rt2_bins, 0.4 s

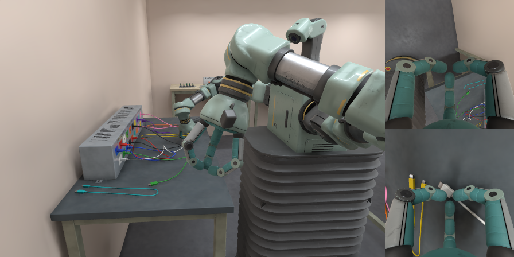R 421 -498 15, -19 -51 -84, 30 79 -54, 13, tips 0 -15 133, 13 7 133, -12 7 133. L 420 409 269, 36 13 -93, 87 32 38, 12, tips 0 14 132, 12 -7 132, -12 -7 133. Base. Camera 459 829 487, -4 -95 -30, -100 4 -2

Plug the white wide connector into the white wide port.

0 128 129 121 128 128 129 254 128 133 128 123 125 128 133 125 128 128 128 128 128 128 128 232 128 128 128 128 128 128 128 128 128 128 128 128
